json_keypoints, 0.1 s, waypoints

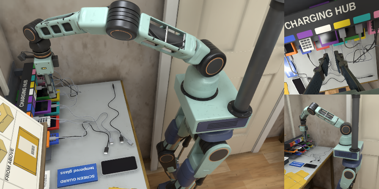R 622 -131 186, 0 0 -100, 5 -100 0, 20. Base. Camera 416 746 929, -15 -73 -67, -98 17 3
{"arm": {"points": [621.4, -130.9, 306.1, 621.0, -110.8, 186.1, 622.9, -150.6, 186.1]}, "base": [0.0, 0.0, 0.000]}

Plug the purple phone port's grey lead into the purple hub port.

{"arm": {"points": [565.9, -107.7, 318.4, 555.6, -75.5, 198.5, 582.4, -136.8, 198.5]}, "base": [0.3, -0.2, 0.000]}
